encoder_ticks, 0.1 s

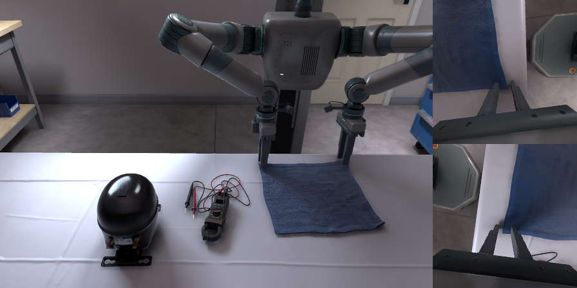R joints 112 31 -126 124 -95 59 -7, 512 -148 21, 10 1 -99, 99 12 10, 34. L joints 112 31 -126 131 -98 61 15, 474 144 22, 10 1 -99, -99 -12 -10, 33. Torso joints 572. Camera 1460 -239 733, -83 -7 -56, -8 100 0
3317,2405,611,3462,971,2718,1971,34,3318,2396,619,3534,936,2743,2216,33,572

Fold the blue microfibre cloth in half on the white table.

3307,2403,606,3461,957,2714,1979,34,3298,2398,622,3532,915,2748,2224,33,572
